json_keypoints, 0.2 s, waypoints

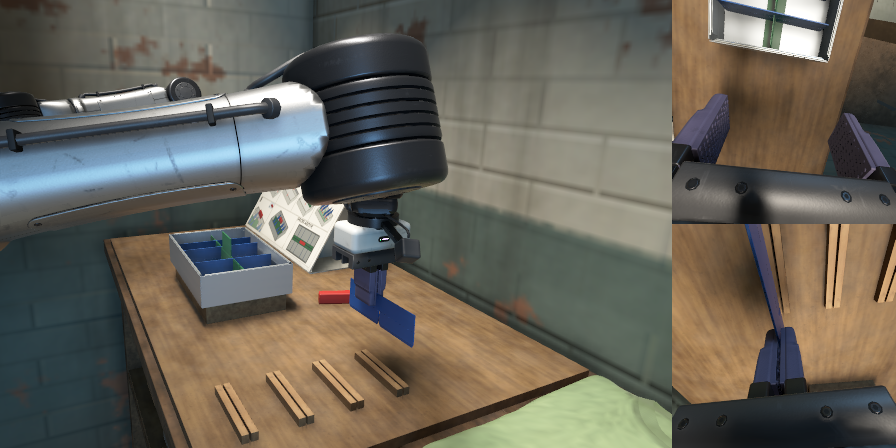R 571 -352 928, 0 0 -100, -92 40 0, 1. L 700 182 1010, -16 -30 -94, -89 46 0, 94. Camera -11 -694 1203, 80 55 -26, 58 -82 3
{"right": {"points": [570.8, -352.6, 1047.5, 580.6, -356.2, 927.5, 561.7, -348.0, 927.5]}, "left": {"points": [719.6, 219.0, 1122.2, 649.7, 208.7, 1009.7, 751.0, 156.3, 1009.4]}}

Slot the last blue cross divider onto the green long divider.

{"right": {"points": [572.6, -303.0, 1077.5, 582.6, -304.1, 957.5, 562.9, -300.7, 957.5]}, "left": {"points": [718.1, 218.2, 1123.0, 649.2, 208.7, 1009.8, 750.7, 156.8, 1009.8]}}
